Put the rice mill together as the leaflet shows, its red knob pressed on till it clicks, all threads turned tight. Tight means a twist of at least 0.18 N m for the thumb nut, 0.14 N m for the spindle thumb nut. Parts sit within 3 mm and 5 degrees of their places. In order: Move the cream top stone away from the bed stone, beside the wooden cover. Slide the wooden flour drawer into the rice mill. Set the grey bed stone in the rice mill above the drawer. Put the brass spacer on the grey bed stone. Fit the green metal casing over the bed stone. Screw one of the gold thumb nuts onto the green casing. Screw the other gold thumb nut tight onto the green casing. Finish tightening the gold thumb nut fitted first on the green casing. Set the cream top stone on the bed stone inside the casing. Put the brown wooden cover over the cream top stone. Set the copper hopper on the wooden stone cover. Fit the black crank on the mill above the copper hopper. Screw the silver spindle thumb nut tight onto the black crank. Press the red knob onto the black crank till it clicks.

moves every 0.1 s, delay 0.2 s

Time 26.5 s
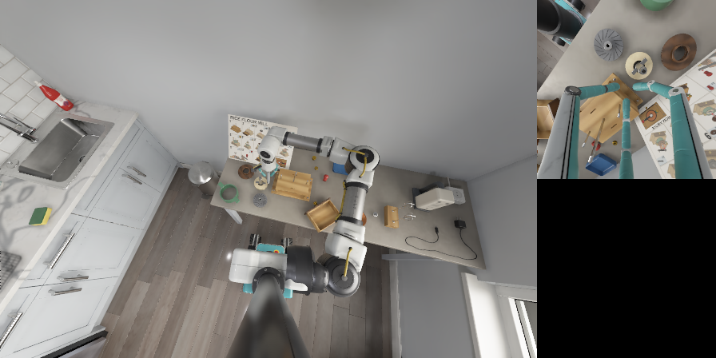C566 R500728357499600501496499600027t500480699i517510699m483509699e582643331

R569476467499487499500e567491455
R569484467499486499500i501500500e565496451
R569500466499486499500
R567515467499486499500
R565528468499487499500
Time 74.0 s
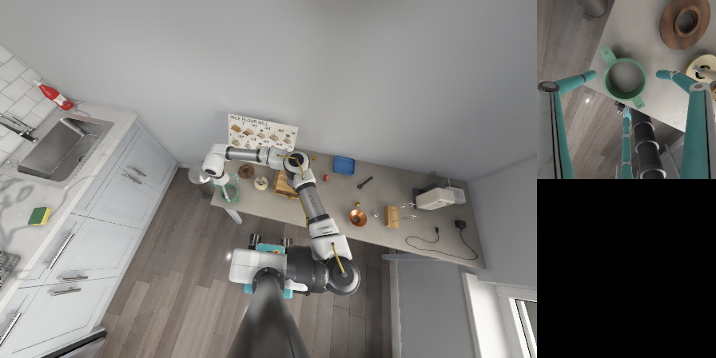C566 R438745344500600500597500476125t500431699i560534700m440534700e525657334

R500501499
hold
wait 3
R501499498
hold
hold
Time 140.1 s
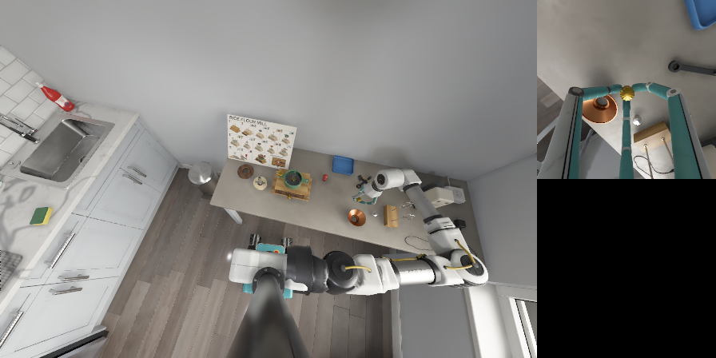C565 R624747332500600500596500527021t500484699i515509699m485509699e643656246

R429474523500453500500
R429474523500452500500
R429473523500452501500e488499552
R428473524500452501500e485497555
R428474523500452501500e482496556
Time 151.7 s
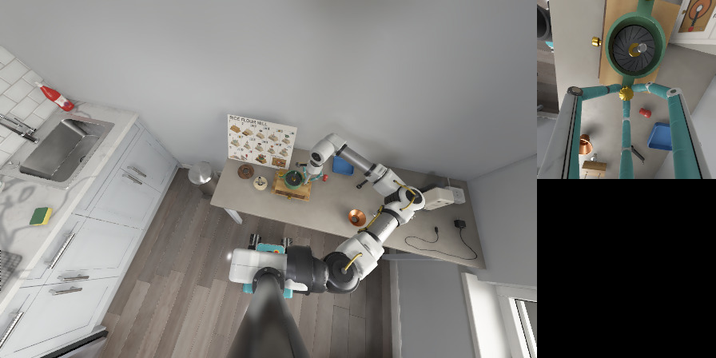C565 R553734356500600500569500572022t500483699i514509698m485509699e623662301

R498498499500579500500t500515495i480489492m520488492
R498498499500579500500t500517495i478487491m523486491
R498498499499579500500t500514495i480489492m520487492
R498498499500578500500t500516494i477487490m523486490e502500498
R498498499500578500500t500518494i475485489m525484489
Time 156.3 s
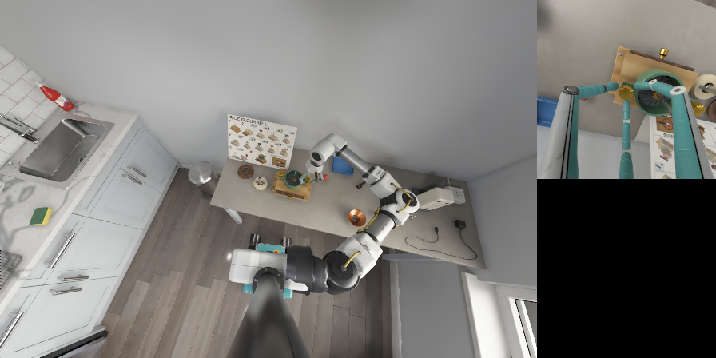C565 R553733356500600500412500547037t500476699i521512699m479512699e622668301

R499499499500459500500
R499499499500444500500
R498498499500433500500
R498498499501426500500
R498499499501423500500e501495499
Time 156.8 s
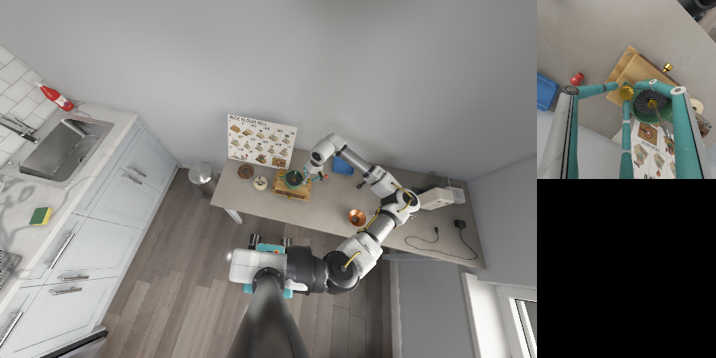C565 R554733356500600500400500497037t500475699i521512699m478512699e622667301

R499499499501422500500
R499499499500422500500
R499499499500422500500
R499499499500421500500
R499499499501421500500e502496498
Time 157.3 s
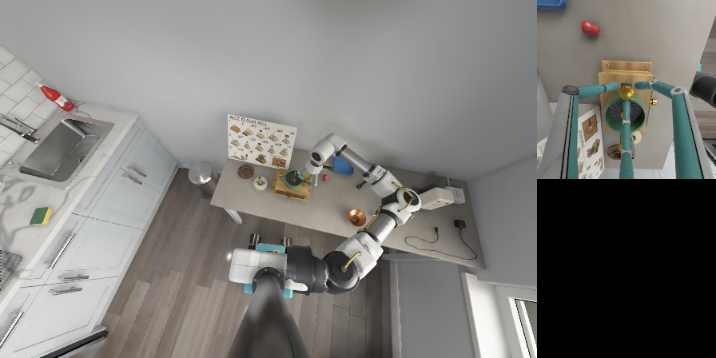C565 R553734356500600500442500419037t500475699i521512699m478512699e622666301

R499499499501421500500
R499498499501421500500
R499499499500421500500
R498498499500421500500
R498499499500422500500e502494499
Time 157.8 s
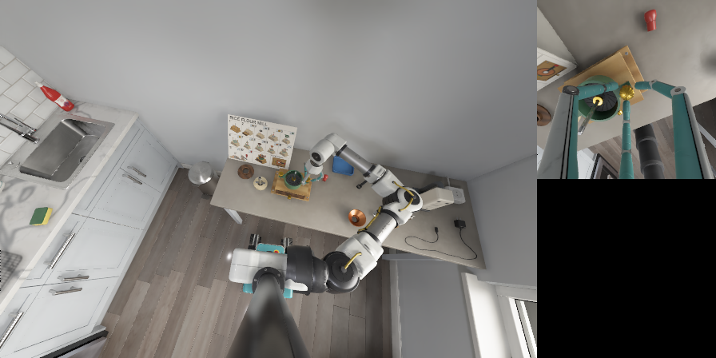C565 R554734356500600500541500409037t500475699i521512699m478512699e623664301

R499499499500422500500
R499499499500422500500
R499499499500421500500
R499499499500421501500
R499498499500421501500
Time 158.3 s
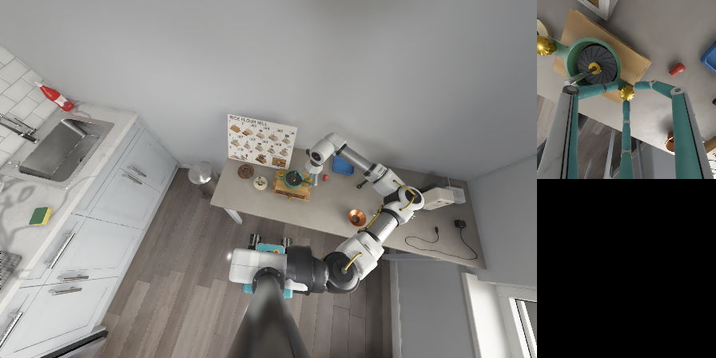C565 R553733356500600500600500499037t500475699i521512699m478512699e623662301

R499498499500421500500
R499498499500421500500
R498499499500421500500e502497498
R498499499500422500500
R499499499500424500500
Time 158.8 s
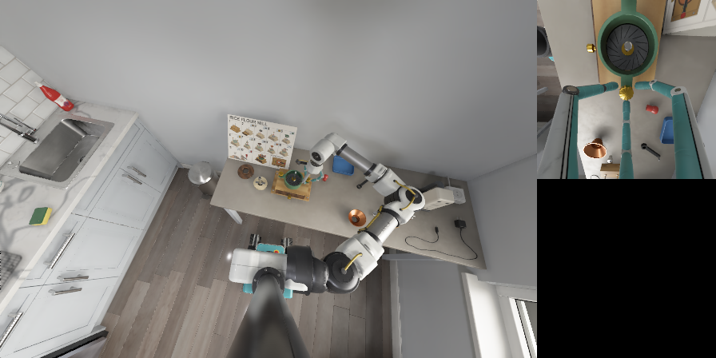C565 R554733356500600500551500586037t500475699i521512699m478512699e623662301

R499499499500428500500t500502500i498499500m502499500
R499499499500440500500t500508500i494496500m507496500
R499499499500453500500t500501500i498499500m502499500
R499499499500471500500t500508498i489494497m511494497
Rt500499500i498499500m503499500
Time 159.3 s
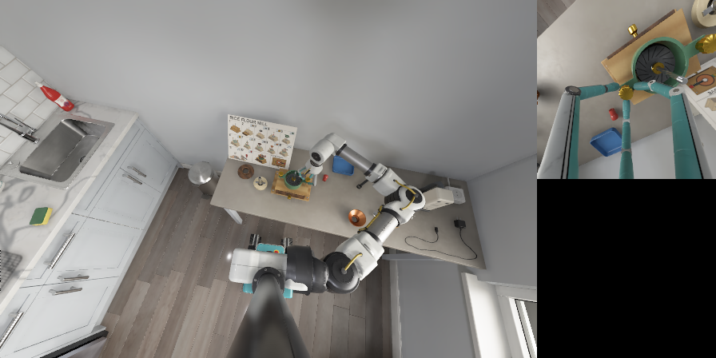C565 R554734356500600500465500594027t500480699i517510699m483510699e623661301

R498499499500496500500t500498501i502501501m499501501
R498499499500503500500t500506498i492495497m509495497
R498499499500513500500t500515495i481489492m519489492e502498498
R499499499500525500500t500521492i474485488m527484488
R499498499500542500500t500516495i479489492m521487491
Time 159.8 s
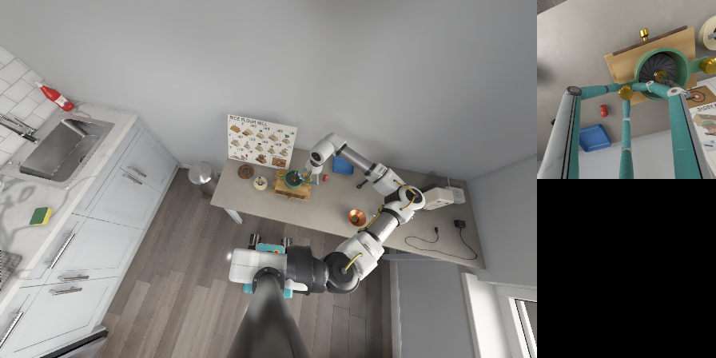C565 R553734356500600500457500590023t500482698i515508698m485509699e623661301

R499498499500556500500m521487491
R499498499500567500500t500516495i478488492m522486491
R498498499500573500500i478488491m522486490
R498498499500576499500
R498498499500578499500t500517494i476487490m523485489e502501498
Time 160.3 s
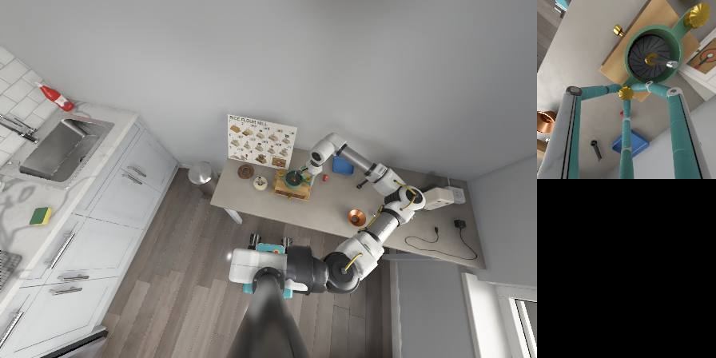C565 R553734356500600500525500597022t500482698i515508698m485509698e623662301

R498498499500578500500t500518494i475487489m525484489
R498498499500579500500
R498498499500578500500
R498498499500579500500
R498498499500578500500
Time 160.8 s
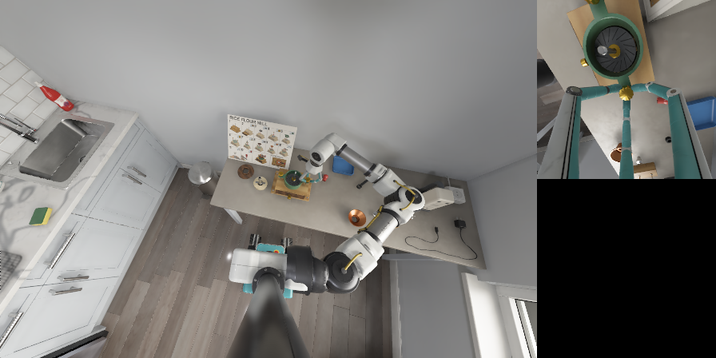C565 R553734356500600500596500528021t500483698i514509698m485509699e622662301

R498498499500579500500e501502498
R498498499500578500500
R498498499500578499500
R498498499500578499500
R498498499500579500500
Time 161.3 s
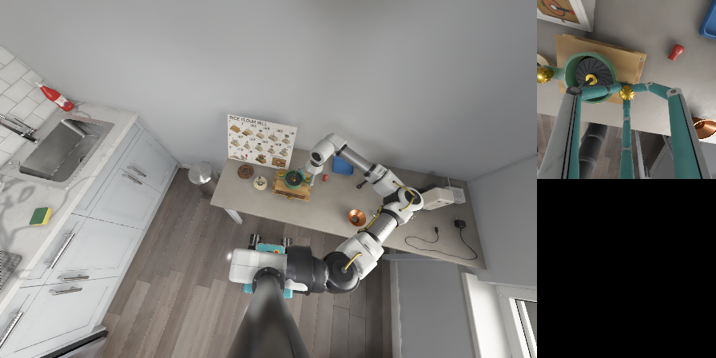C565 R553734356500600500573500432021t500483698i514509698m485509699e622663301

R498498499500579500500e501502498
R498498499500579500500
R498498499500578500500
R498498499500578500500
R498498500500578500500
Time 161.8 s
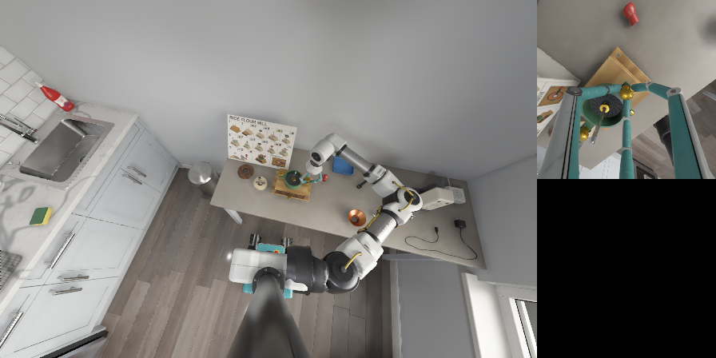C565 R553734356500600500479500402021t500483698i515508698m486509698e622665301

R498498500500579500500
R498497500500579499500e501500499
R498497500500578499500
R498497500500576500500
R498497500500571500500
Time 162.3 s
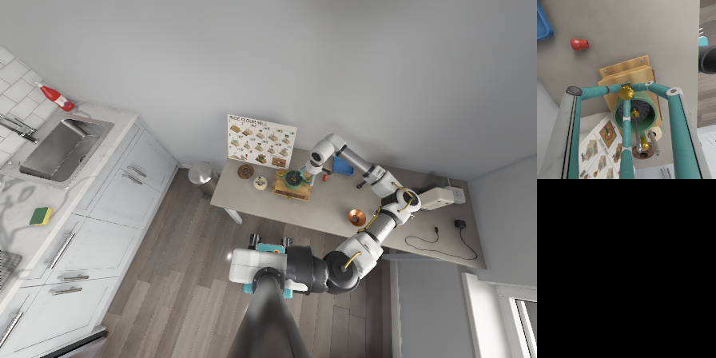C565 R553734356500600500405500469021t500483698i515508698m486509698e622666301

R499497499500560500500
R499498499500547500500
R499497499500530500500
Ri474488489
hold
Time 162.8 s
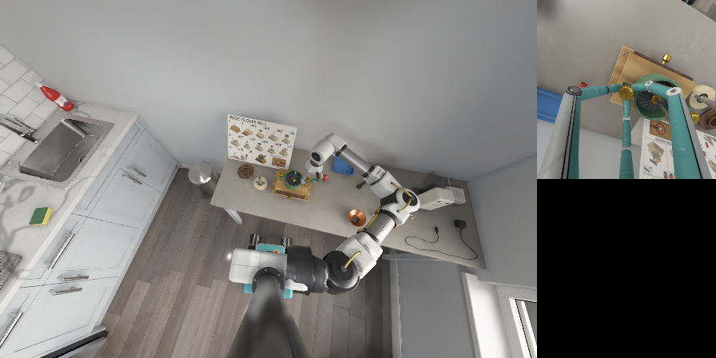C565 R553734356500600500410500543021t500482698i514508698m486509699e622667301

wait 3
Rt500513496i480491492m519488492
R498498499t500504499i493497498m507496498
Rt500499500i501500500m499500500
Rt500499500i501501500m499501500
Rt500499500i501501500m499501500
Rt500498500i501501500m499501500
R499499499i502501500m498501500
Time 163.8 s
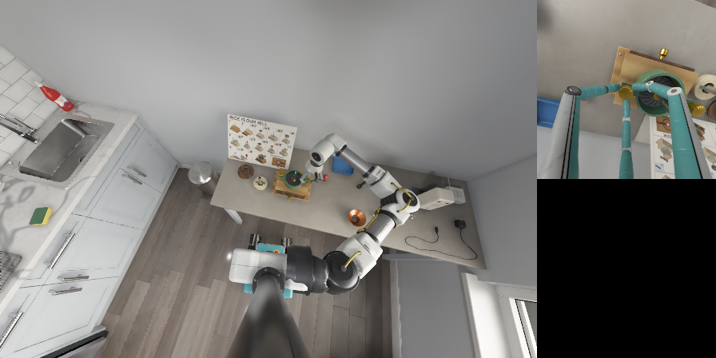C565 R553733356500600500412500548028t500479698i517510699m483510699e622667301

hold
Rt500499500i503502500m497502500
Rt500498500i503502500
Rt500498501m497501500
Rt500498501i502501501
R499499499500498500500
R499499499500489500500
R499499499500476500500
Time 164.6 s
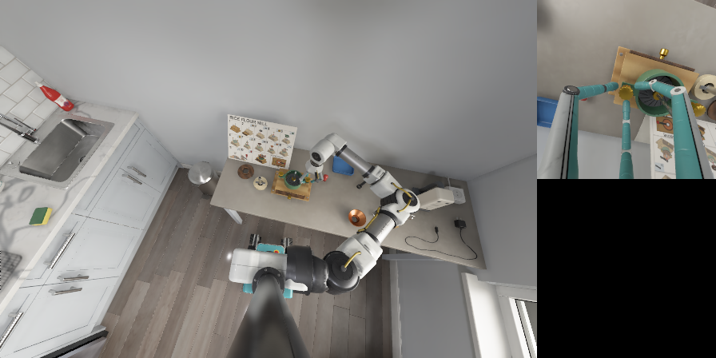C565 R553733356500600500412500548036t500476699i521512699m479512699e622667301

R499499499500459500500
R499499499500444500500
R499499499501433500500e502495498
R498499499501427500500
R498499499501424500500
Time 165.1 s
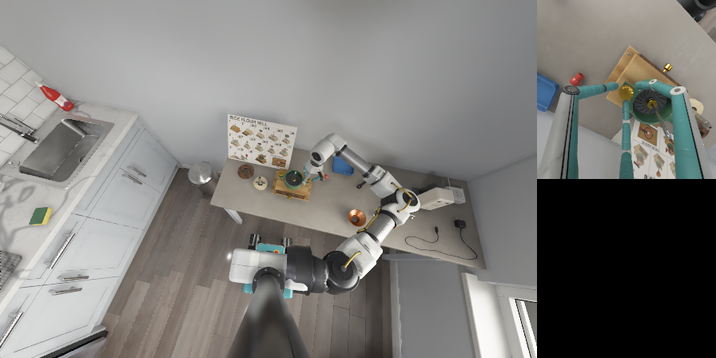C565 R554734356500600500400500497037t500476699i522513700m478512699e622667301

R498499499500422500500
R499499499500421500500
R499498500500421500500
R499498499501422500500e502495498
R499498499501422500500
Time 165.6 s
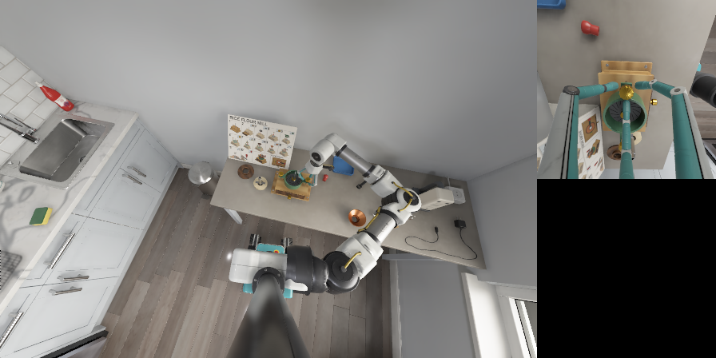C565 R553734356500600500451500413037t500476699i522513700m478512699e622666301

R499499499501422500500
R499499499500421500500
R499499499500421500500
R498499499500421500500
R498499499500422500500e503494498
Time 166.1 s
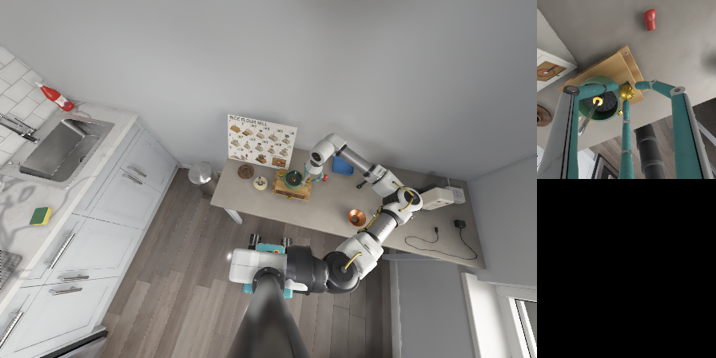C565 R553734356500600500550500413037t500476699i522513700m478512699e622664301

R499499499500422500500
R499499499500422500500
R499499499500421500500
R499499499500421501500
R499499499500421501500
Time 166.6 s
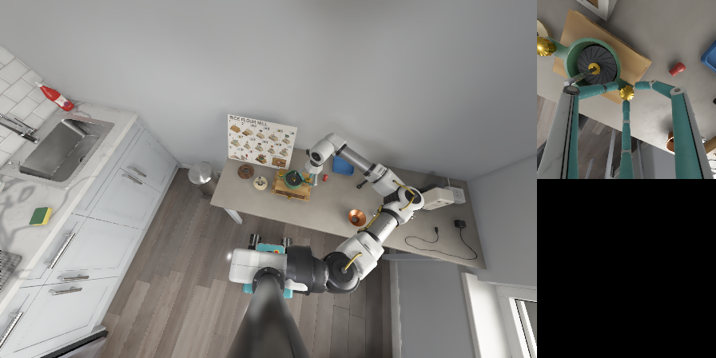C565 R553734356500600500600500499037t500476699i522513700m478512699e623662301

R499498499500422501500
R499499499500422500500
R499499499501424500500e502495498
R498499499501428500500t500503500i497498500m502499500
R498498499500440500500t500508500i492496500m507496500
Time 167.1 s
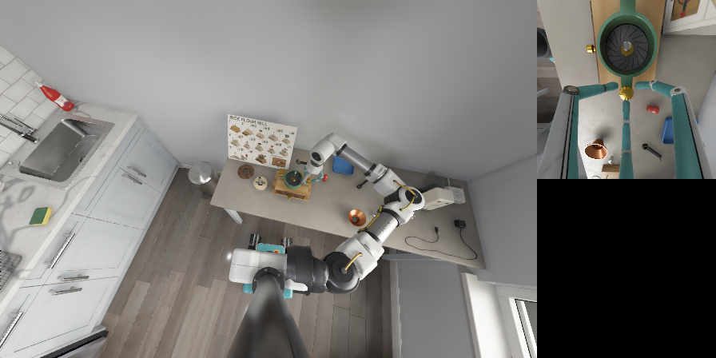C565 R554734356500600500561500580037t500476699i522513700m478512699e623662301

R498499499500453500500t500502499i497498499m502499499
R499499499500471500500t500509497i489493496m511494496
Rt500499500i497498500m500501500
R499498499500496500500t500505500i493496499m507497499
R499498499500502500500t500513496i484490494m516491495
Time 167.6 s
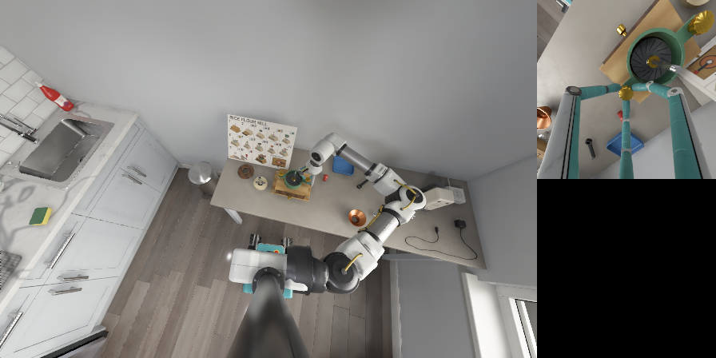C565 R553734356500600500495500600024t500481698i515509699m483509698e623661301

R499499499500512500500t500515495i482489492m518489493
R499499499500523500500
R499499499500539500500i482490493
R499499499500552499500i481489492m517489493
R499499499500562499500m518489493
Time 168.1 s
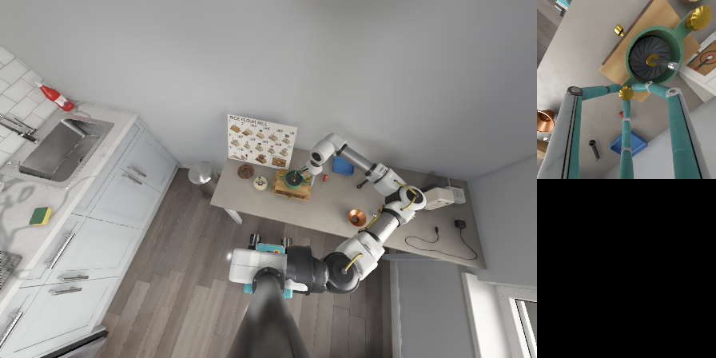C565 R553733356500600500514500599022t500483698i514508699m485509698e623661301

R499499499500568499500t500514495i480489492
R499498499500570500500m519488492e501501498
R499498499500572500500t500515495i479488491
R499498499500572500500m520487492
R499499499500572500500t500516495i478488491
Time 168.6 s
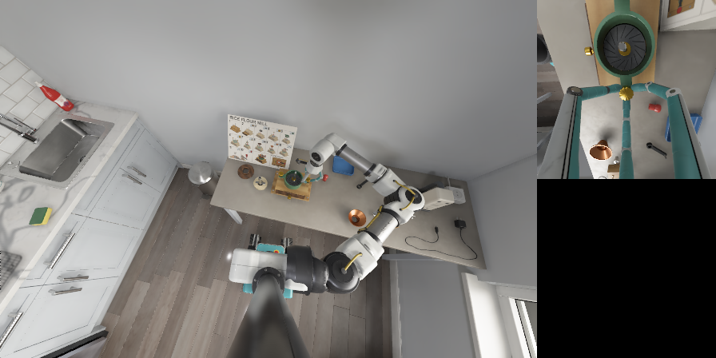C565 R554734356500600500584500554022t500483698i514508699m485509698e623662301

R498498499500572500500i478487490m521487491
R498498499500572500500t500516494i477487490m521486491
R498498499500572500500t500517494m522486491e501502498
R498498499500572500500i476486489m522486490
R498498499500572500500t500518493i474485488m524484489
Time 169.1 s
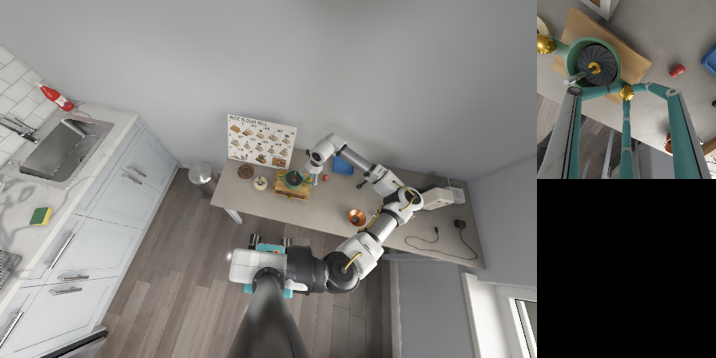C566 R553734356500600500593500462021t500483698i514508699m485509698e623664301

R498498499500572500500
R498498499500571499500
R498498499500571499500t500518494e501501499
R498498499500572500500
R498498499500572500500
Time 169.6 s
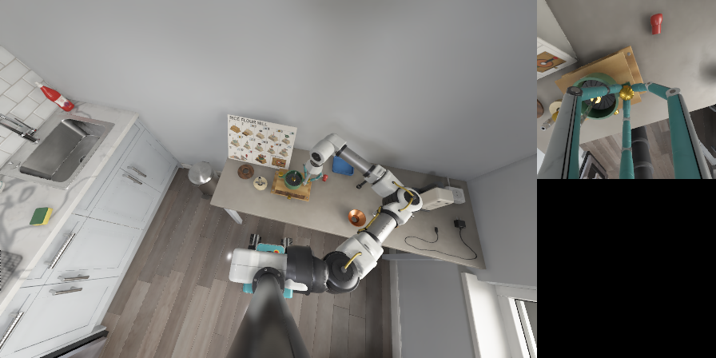C565 R553734356500600500533500406021t500483698i514508699m485509698e622665301

R498498499500570500500
R498498499500566500500i472487488m522483490
R498498499500555500500
R498498499500543500500i469492488m519479490
R498498499500528500500i468494488m517477490
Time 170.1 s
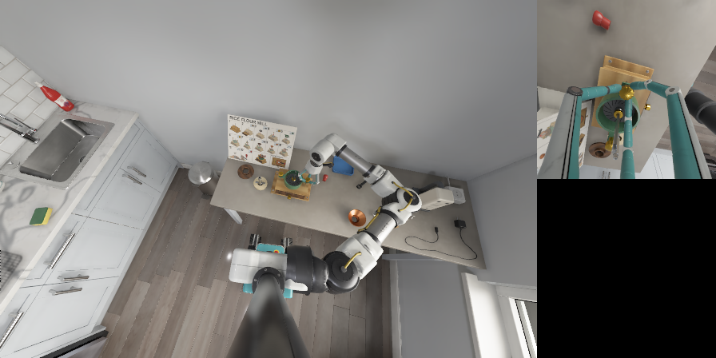C565 R553734356500600500439500421021t500483698i517504699m488512698e622666301

hold
Ri467496488m516475490
hold
Ri467498488m516474490
hold
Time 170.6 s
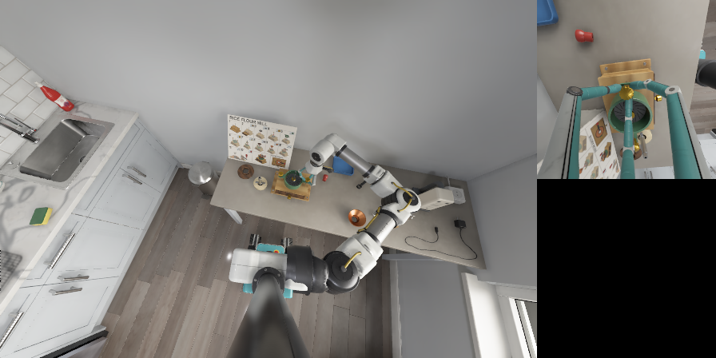C565 R553734356500600500422500437021t500483698i517504699m488512698e622666301

R498498499500502500500t501518494i466499487m517475489
R498498499500507500500
R498498499500512500500t501518494i466499487m519478489
R498498500500516500500
R498498500500517500500i469493487e502497498
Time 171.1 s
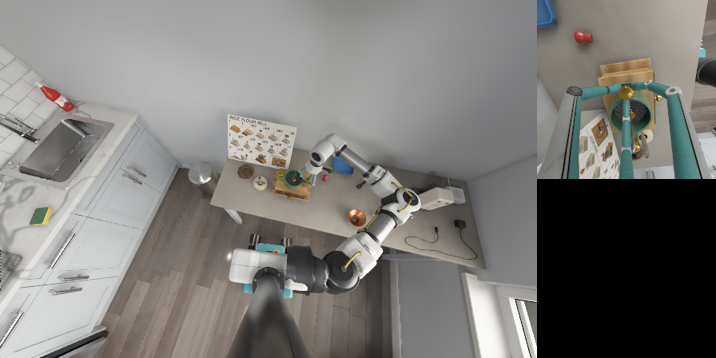C565 R553734356500600500420500440021t500483698i514509699m485508698e622666301

R498498499500513500500
hold
hold
hold
hold
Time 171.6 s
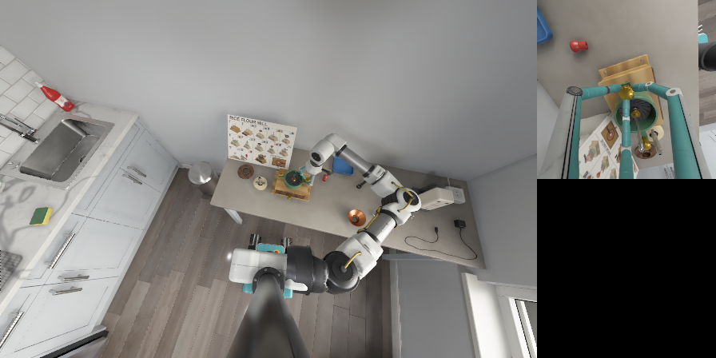C565 R553734356500600500412500453021t500483698i514509699m485507698e622666301

Rt501514495i477493491m515486492
Rt500505499i492498498m505495498
Rt500499500i500501500m499500500
Rt500499500i501501500m499500500
Rt500499500i501502500m498500500
Rt500499500i501501500m498501500
Rt500497500i502502500m497502500
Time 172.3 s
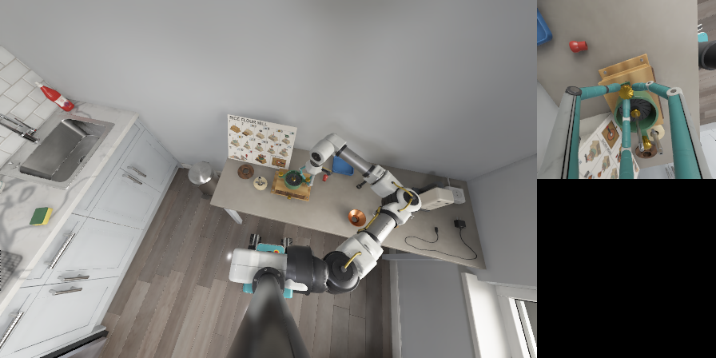C565 R553734356500600500411500454026t500480699i517510699m483508699e622666301

hold
Ri503502500m498501500
Ri503501500m498502500
R499497500t500499501m498502501
R499488499
R499476499t500499500
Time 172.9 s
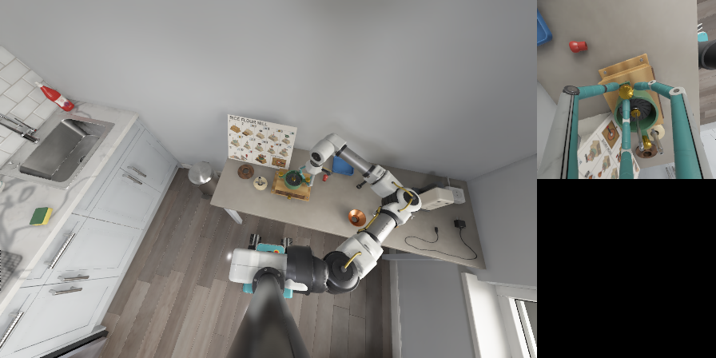C565 R553734356500600500411500454034t500477699i520512699m480511699e622666301

R498461499500499499500t500499500
R497452500500496499500
R493452501500485499500
R489458502500472500500
R485469502500462500500
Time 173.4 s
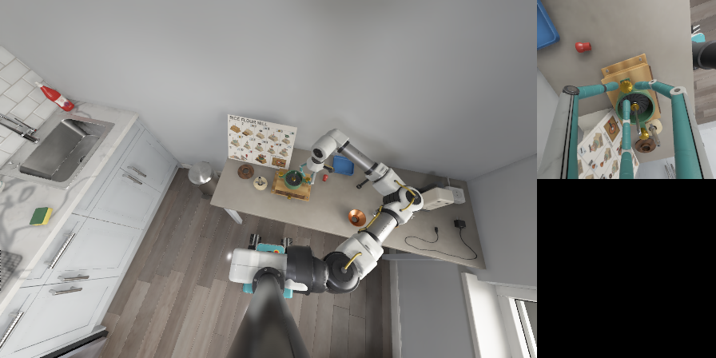C565 R553723356500600500412500452036t500475699i521512699m479512700e622661303

R483479503500456500500
R482487503500454500500
R482491503500454500500
R482495503500454500500
R482496503500454500500
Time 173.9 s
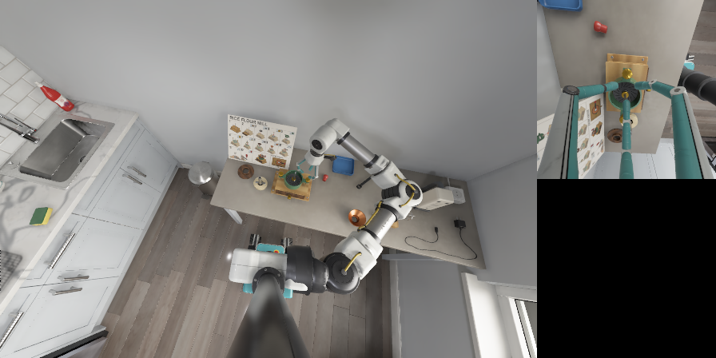C565 R548713357500600500447500415036t500475699i521512699m479512700e618657308

R482498503500453500500
R482498503501453500500
R482499503501453500500
R482499503501453500500
R481499503500454500500e489497510
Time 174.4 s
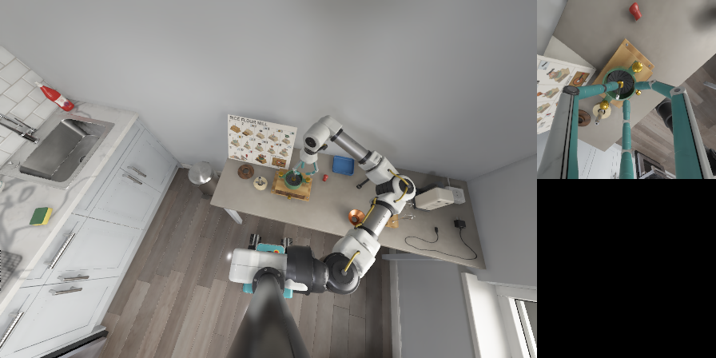C565 R542712359500600500499500400036t500475699i521512699m479512700e614657311

R481499503500454500500
R482499503500454500500
R482499503500453500500
R482499503500453500500
R482499503500453500500
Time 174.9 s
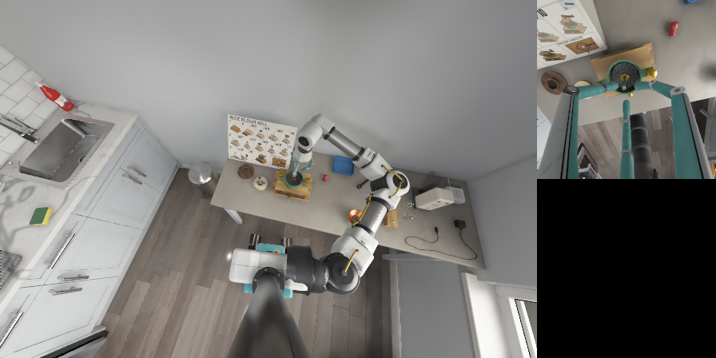C565 R535712360500600500562500422036t500475699i521512699m479512700e609656316

R482499503500453500500
R482499503500453501500
R482498503500454501500
R482499503500454501500
R481499503501454500500
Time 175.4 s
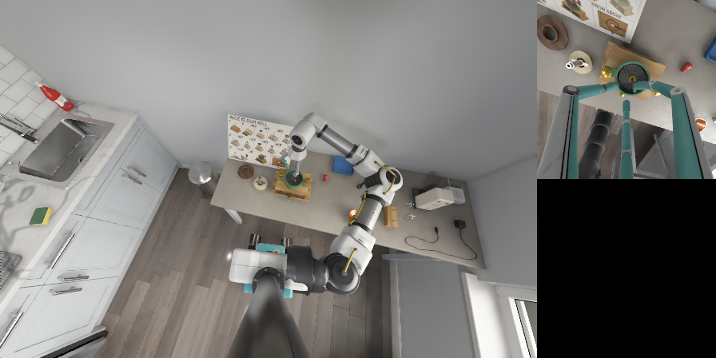C566 R529712362500600500594500467036t500475699i521512699m479512700e604656319

R482499503501453500500
R481500503501453500500
R482502503500454500500
R483504502500457500500
R485507502500461500500
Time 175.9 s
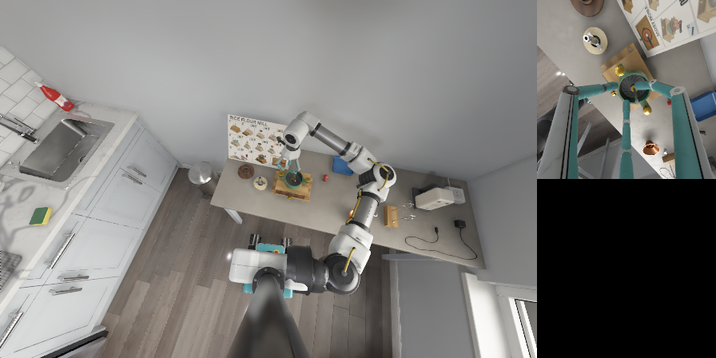C566 R522712364500600500594500534036t500475699i521512699m479512700e598656324

R487510502500466500500
R488515501500470500500
R491525501500478500500
R494535500500485500500
R496540499
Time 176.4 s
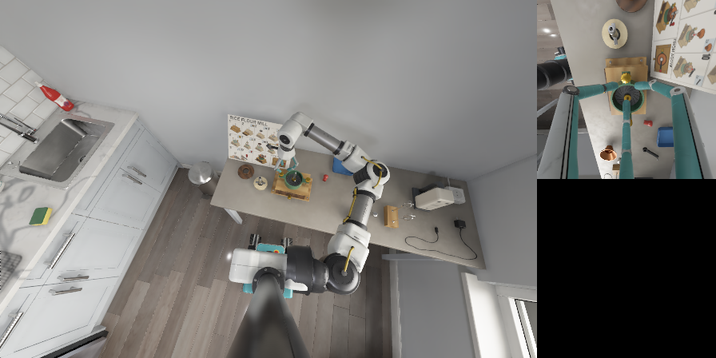C566 R517716365500600500567500574036t500475699i521512699m479512700e595658326

R498539499
R498534499
R499527499
R499518499
hold
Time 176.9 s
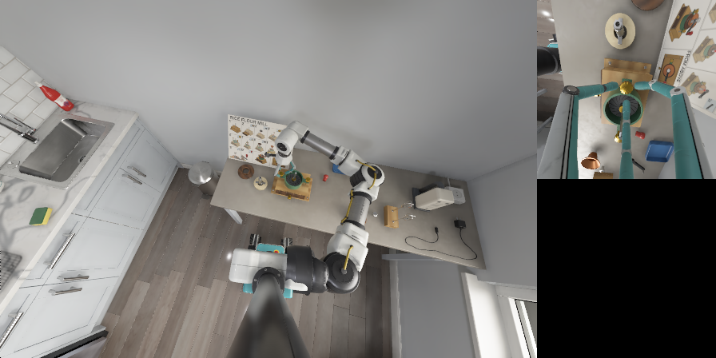C566 R516730365500600500560500580036t500475699i521512699m479512700e595665325

R499503499
hold
hold
hold
hold
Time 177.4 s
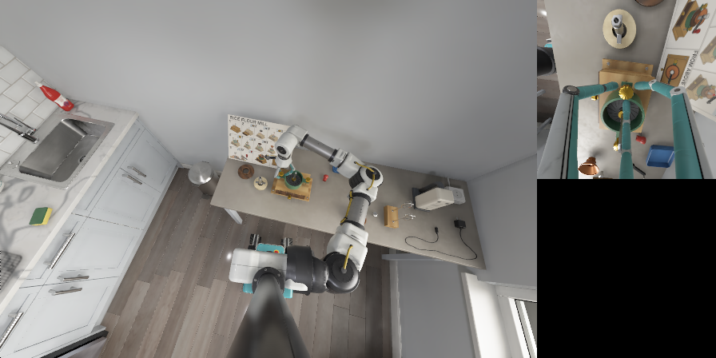C566 R516734365500600500560500580036t500475699i521512699m479512700e595666325

hold
R498500499
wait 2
R499500499t500505500i496497500m505497500
Rt500510500i491495500
Rt500505500i496498500
Rt500501500i496498500m505497500
Rt500504498i495497498m505497498
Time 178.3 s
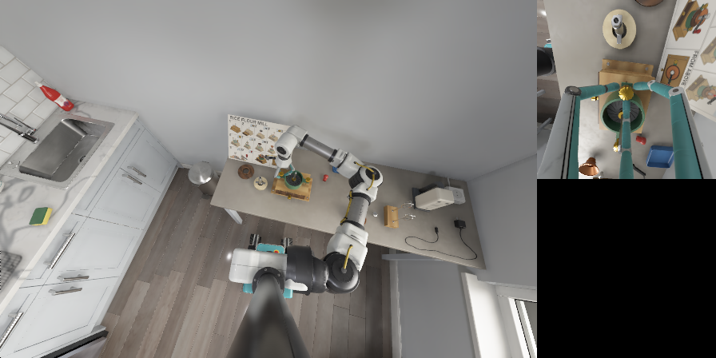C566 R516734365500600500560500580025t500481700i516509700m483510700e595666325

Rt500513496i484491494m515492494
Rt500517494i479488492m519489492
Rm518490493
Ri481488492
hold
R499498499500506500500
R499498499500516500500
R499499499500532500500
R499499500500548500500
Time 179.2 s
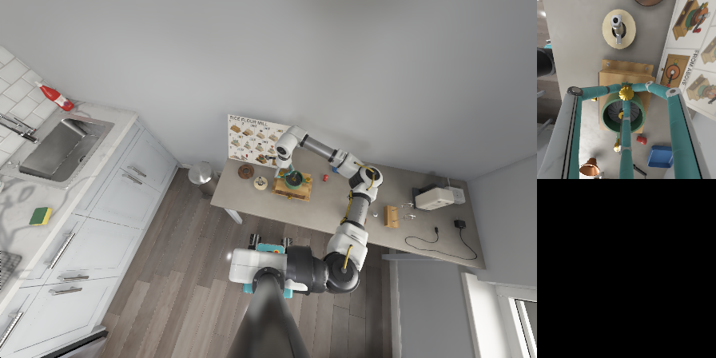C566 R516734365500600500562500579021t500483699i515508699m486509699e595666325

R499498500500560500500
R499498500500568500500i479490492m516488493
R499498500500572499500t500516495i478490491m517487492
R499498500500574499500t500519494i475489490m520485491
R499498500500574499500t500521493i473487488m523484489
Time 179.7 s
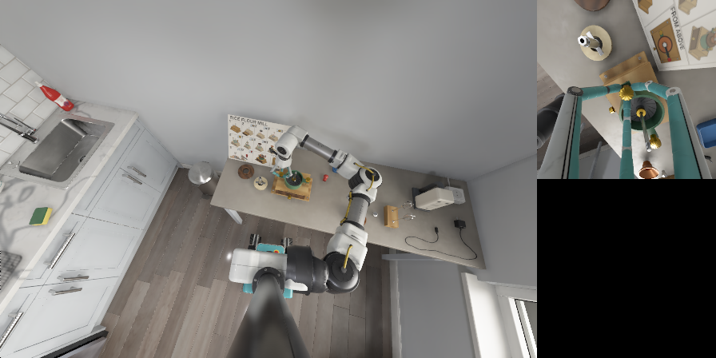C565 R516734365500600500599500513021t500483699i515508699m486509699e595669324

R499498500500574500500t500522492i472486487m524483488
R499498500501575500500
R499498500500575499500
R499498500500575499500
R499498500500575499500
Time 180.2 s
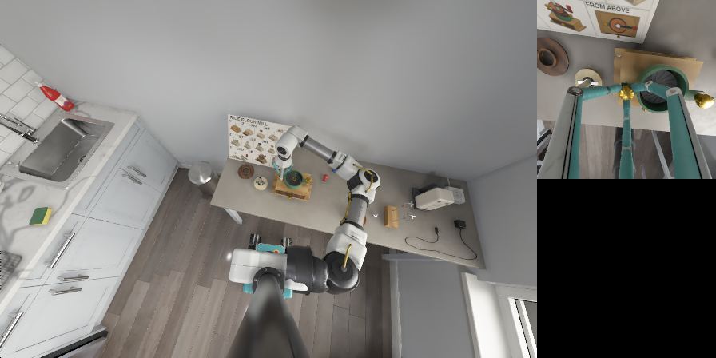C565 R516734365500600500566500425021t500483698i515508699m486509699e595671324

R499498500500574500500
R500498499500572500500t500520493m523481488
R500498499500564500500i471487487m523480488
R500498499500553499500
R500498499500538499500
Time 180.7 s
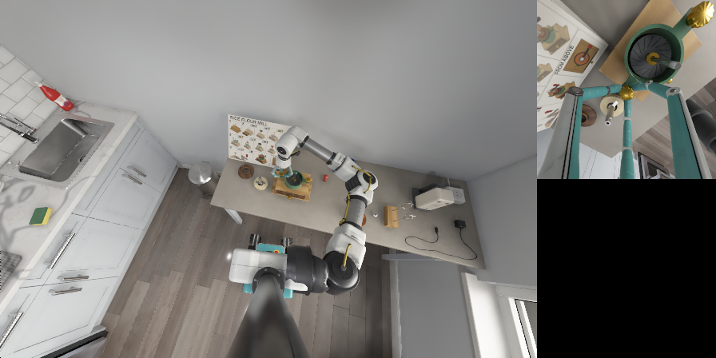C566 R516735365499600500477500403021t500484698i516507699m487510699e594675323

Ri469489487m521479488
hold
hold
Rm520477488
hold
